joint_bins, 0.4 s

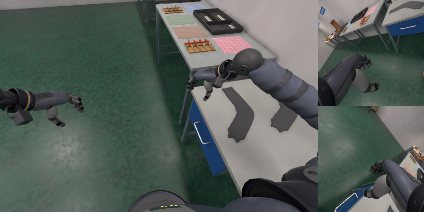R joints 36 65 -31 122 68 -71 15, 481 -258 1032, 0 0 -100, 86 50 0, 60, tips 15 9 125, 21 84 125, 4 84 125, -13 85 121, -28 87 109. L joints 25 44 -8 121 67 -92 -7, 467 241 1033, 0 0 -100, -71 70 0, 60, tips 15 -9 125, 21 -84 125, 4 -84 125, -13 -85 122, -27 -86 109. Torso joints 750. Base. Head -12 52. Camera 124 -16 1454, 60 -13 -79, -21 -98 0

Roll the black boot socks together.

128 128 128 128 128 128 128 159 128 128 128 128 128 128 128 128 128 128 128 128 128 128 128 128 128 128 128 128 128 128 160 128 128 128 128 128 128 128 128 128 128 128 128 128 128 128 128 215 128 128 128 128
